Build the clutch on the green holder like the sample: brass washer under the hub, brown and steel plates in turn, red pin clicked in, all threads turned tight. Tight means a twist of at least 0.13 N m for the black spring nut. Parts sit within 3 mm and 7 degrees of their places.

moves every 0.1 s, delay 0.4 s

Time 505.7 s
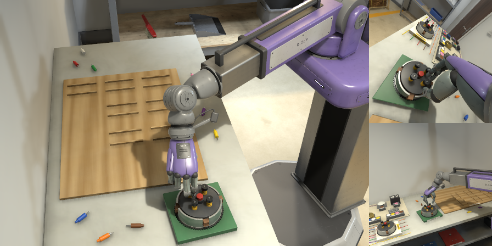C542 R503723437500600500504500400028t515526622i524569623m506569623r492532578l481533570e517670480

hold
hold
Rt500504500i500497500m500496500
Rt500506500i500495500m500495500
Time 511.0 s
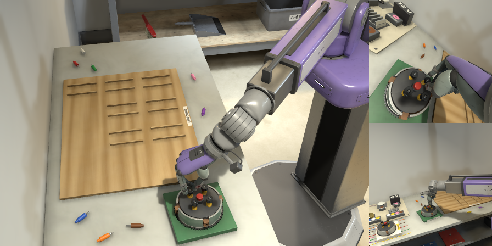C542 R504725437500600500400500492000t513540622i523562623m505543619r492529564l483531556e546672464

hold
R500499500500503500500
hold
hold
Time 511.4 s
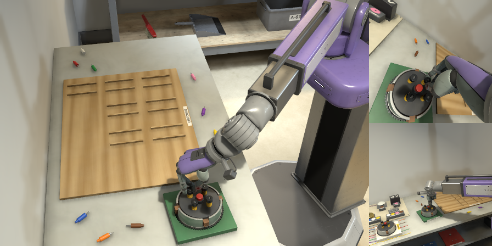C542 R504725437500600500401500517000t513540622i523562623m505543619r492529564l483531556e546672458

Rt509534480i497478492m499490493r500500499
Rt503513495i499492498m500497498
Rt500499500i499500500m500501500r499500500
Ri499501500r499500500
Rt499499500i499500500m499501500r500500499
Rt499500499i499500500m500502500r500500499
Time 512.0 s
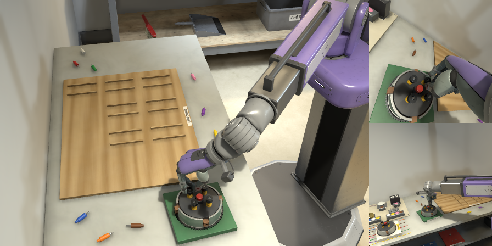C542 R505725437500600501402500522000t514540622i524563623m505543619r492529564l483531556e546672456

Rt499499499i499502500m500504501
Rt500494500i500506500m500513503r500500503l500500504
Rt500492500i500509499m501523505r500501506l500500505
Rt501491500i500509499m501530505l500500509
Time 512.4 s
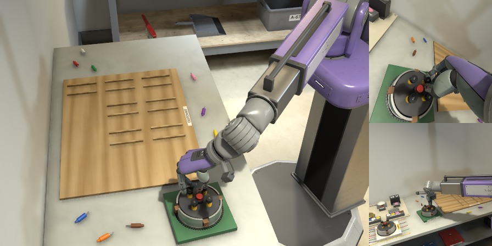C542 R505725437500600500402500522002t514537622i524565623m505543618r491529565l483531557e546672455

Ri500504499m502527503l500500505
Rt501495500m501508501r500501503l500500506
Ri500498500m500497500r500501503
Rt502495501i500497500m500493500r500501503l501500504
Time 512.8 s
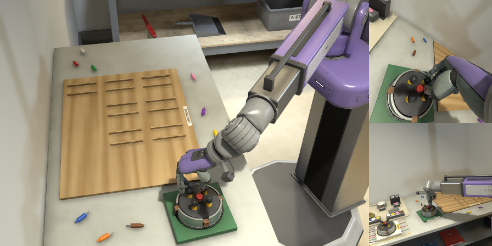C542 R505725437500600500402500522020t514531622i523572623m505559621r492529569l482531560e546672455

Rr499501503l500501502
Rt502495501i500497500m500498500r499501503l500501502
Rt503494501i500497500l500501502
Rt503494502l500501502
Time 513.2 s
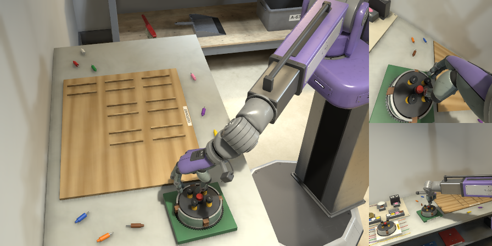C542 R504725437500600500402500522030t514528621i523574623m507572623r492531574l482531567e546672455

R501498501500499500500t503494502
R501495500500496500500t503494502
R501492500500490500500
R500492501500478500500t503495501r500499500
R500495502499464500500t501499500
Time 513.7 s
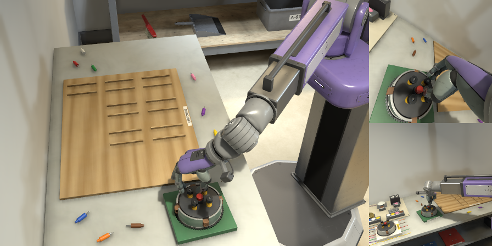C542 R504725437500600500402500522027t514528621i523570623m507569623r491532577l482531569e546672455

R500497502499452500500t498503499
R499497502499445500500
R499497503500441500500t493501499
R498497502499441500500t495499500
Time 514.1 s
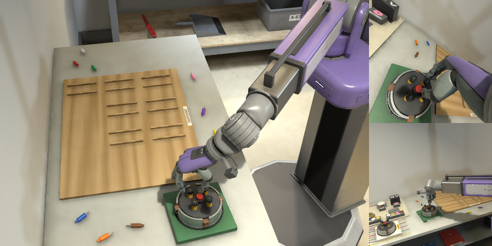C542 R505723436500600501400500507032t517522623i523569623m507569623r491532578l481532570e546670459

R498497501498443500500t499500500
R497498501498447500500
R497498501499456500500
R496498500499468499500
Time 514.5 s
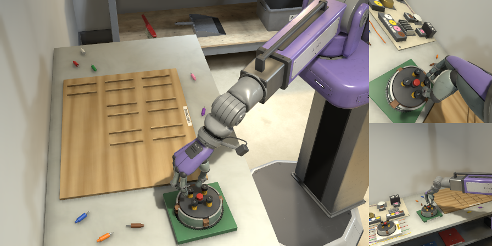C542 R505722436501600501413501450028t516526622i523569623m507569623r491531578l481532570e541670474

R498498500499482499500
R499499501499492499500
hold
hold
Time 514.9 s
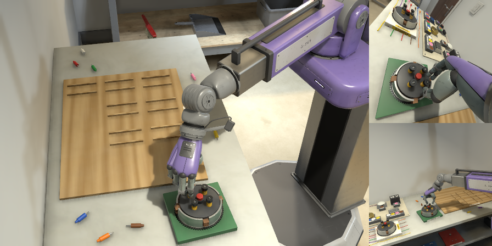C542 R504722437499600501476501403028t514526622i523569623m506569623r491531578l481532570e526670481

hold
hold
hold
R500501502
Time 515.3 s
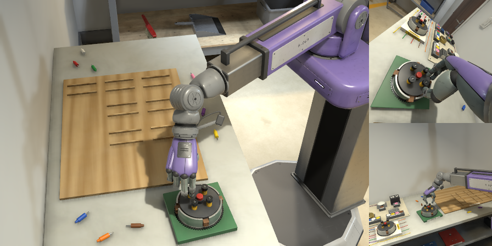C542 R503722436500600500493500400028t514526622i523569623m506569623r491531578l481532570e521670481

R500503502
R500504501
R500504501
R500504501
R500504502
hold
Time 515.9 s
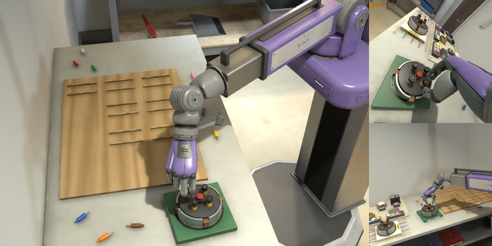C542 R503723437500600500492500400028t514526622i523569623m506569623r491531578l481532570e521670481

hold
hold
Rt501501500m500499500
Rt501504500i500497500m500496500
